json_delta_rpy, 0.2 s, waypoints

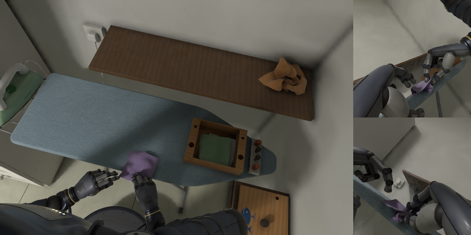R 323 -110 895, 73 49 -47, 39 27 88, 0, tips 15 34 125, 24 50 125, 7 48 126, -10 43 56, -22 42 51. L 291 -22 883, 59 -65 -47, -32 35 -88, 52, tips 15 -13 124, 24 -80 125, 7 -80 125, -10 -40 66, -21 -39 60. Base. Camera 120 -253 1833, 47 5 -88, 22 -97 7

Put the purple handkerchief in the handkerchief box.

{"right": {"position": {"x": 0.6, "y": -0.2, "z": 1.2}, "rotation": {"roll": 0.0, "pitch": 0.3, "yaw": -0.3}, "thumb": {"thumb_x": 4.6, "thumb_y": 33.6, "thumb_z": -15.8}, "index": {"index_x": -5.6, "index_y": -16.3, "index_z": -7.8}, "middle": {"middle_x": -2.4, "middle_y": -16.2, "middle_z": -10.0}, "ring": {"ring_x": -0.6, "ring_y": -0.5, "ring_z": 0.4}, "little": {"little_x": 0.4, "little_y": 0.0, "little_z": 0.0}}, "left": {"position": {"x": -0.3, "y": 0.0, "z": 1.1}, "rotation": {"roll": -0.5, "pitch": -0.2, "yaw": 0.3}, "grip": 0.53, "thumb": {"thumb_x": 0.2, "thumb_y": -0.6, "thumb_z": 0.0}, "ring": {"ring_x": -0.1, "ring_y": 0.0, "ring_z": -0.1}, "little": {"little_x": 0.3, "little_y": 0.1, "little_z": 0.0}}}
